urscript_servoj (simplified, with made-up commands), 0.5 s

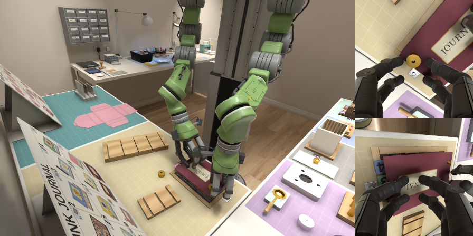R joints -29 -6 53 40 49 -82 -35, 478 137 50, 7 50 -86, 13 86 50, 15, tips 18 -15 146, 18 16 147, -18 16 147, -18 -16 146. L joints 8 -10 68 29 33 -105 56, 516 255 50, 1 0 -100, -86 -51 -1, 35, tips 19 25 147, 18 -26 147, -18 -25 147, -18 24 146. Torso joints 792. Base. Camera 932 397 518, -69 -52 -49, -62 78 5
right: servoj([-0.5058, -0.1021, 0.9196, 0.6960, 0.8512, -1.4311, -0.6035])
right: rq_move(225)
right: set_thumb([0.018, -0.015, 0.146])
right: set_index([0.018, 0.016, 0.147])
right: set_middle([-0.018, 0.016, 0.147])
right: set_ring([-0.018, -0.016, 0.146])
left: servoj([0.1316, -0.1660, 1.1794, 0.5058, 0.5760, -1.8273, 0.9831])
left: rq_move(184)
left: set_thumb([0.019, 0.025, 0.147])
left: set_index([0.018, -0.026, 0.147])
left: set_middle([-0.018, -0.025, 0.147])
left: set_ring([-0.018, 0.024, 0.146])
set_torso([0.792])
set_base([0.000, 0.000, 0.0000])

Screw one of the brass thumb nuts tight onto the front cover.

right: servoj([-0.5063, -0.1015, 0.9137, 0.6946, 0.8475, -1.4250, -0.6085])
right: rq_move(210)
right: set_thumb([0.018, -0.022, 0.149])
left: servoj([0.0880, -0.2235, 1.3243, 0.3641, 0.5419, -1.7536, 2.1382])
left: rq_move(189)
left: set_thumb([0.019, 0.023, 0.147])
left: set_index([0.018, -0.024, 0.147])
left: set_middle([-0.018, -0.024, 0.146])
set_base([0.000, 0.000, 0.0001])
